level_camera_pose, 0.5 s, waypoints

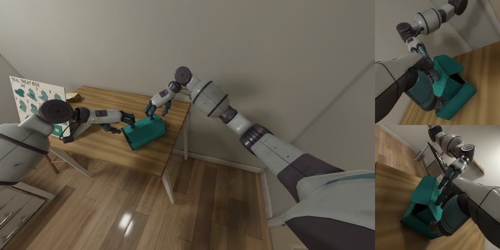R -167 466 528, -33 94 8, -79 -22 -57, 50, tips 22 23 153, 29 94 155, 6 93 155. L -319 467 430, 10 94 33, -89 23 -39, 50, tips 21 -23 153, 29 -93 155, 6 -93 154. Base. Head -24 46. Camera 584, 0 72 69, 100 0 0
R458616382467594508421478443050t500500500i500500500m500500500 L420617358510594533411523461050t500500500i500500500m500500500 B500500500 E500500

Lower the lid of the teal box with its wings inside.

R458618381481598511422492438050i501499500 L421618357499597523407508464050
